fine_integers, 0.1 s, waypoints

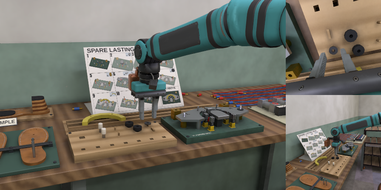R 544 -494 40, 0 0 -100, 82 58 0, 36. Base. Camera 348 402 379, 23 -93 -28, -97 -24 2
54423,-49426,3993,14466,27850,-36,3577,0,0,0

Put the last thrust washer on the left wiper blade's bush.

54397,-49405,2808,14361,27919,2,3578,-15,-59,8
